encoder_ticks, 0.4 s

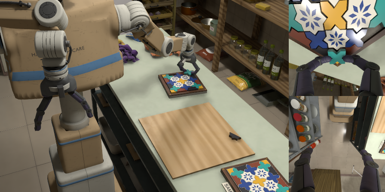R joints 130 -3 -110 72 -83 44 70, 400 -83 1239, 0 0 -100, 0 100 0, 126, tips 0 -74 146, 0 74 147. L joints -24 32 130 41 -3 -68 -84, -258 716 834, -11 18 -98, -81 -58 -1, 27, tips 0 23 130, 0 -21 131. Torso joints 633. Base. Camera 1169 -163 1843, -75 32 -58, 39 92 0
3522,2018,792,2864,1099,2550,2840,126,0,-74,146,0,74,147,1773,2407,3521,2519,2014,1275,1092,27,0,23,130,0,-21,131,633,0,0,2048

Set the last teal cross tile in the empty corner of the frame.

3522,2018,791,2864,1099,2550,2840,126,0,-74,146,0,74,147,1768,2412,3522,2491,2015,1296,1093,12,0,21,129,0,-18,129,633,0,0,2048
